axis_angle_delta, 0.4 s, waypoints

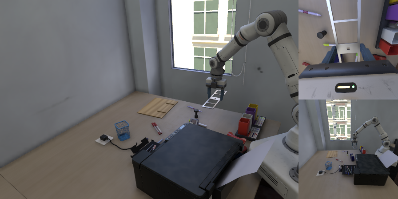R 573 127 183, 1 1 -100, -75 -66 -1, 65. Base. Camera -523 786 785, 88 -19 -43, -26 -96 -9

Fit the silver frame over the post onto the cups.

position: -10.4 -12.2 -0.5; rotation: -0.10 0.22 -0.97 1.6; gripper: 5.9
base: 0.0 0.0 0.0
